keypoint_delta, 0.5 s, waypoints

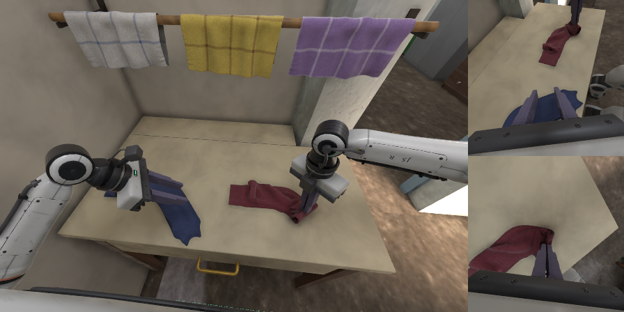R 218 504 235, 8 99 -12, 58 -14 -80, 3. L -159 459 258, 52 82 23, 41 0 -91, 44. Base. Head 6 49. Camera 1337, 0 75 66, 100 0 0

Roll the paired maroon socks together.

R464513543537490454532483464 L500500500500500500500500500 B500500500
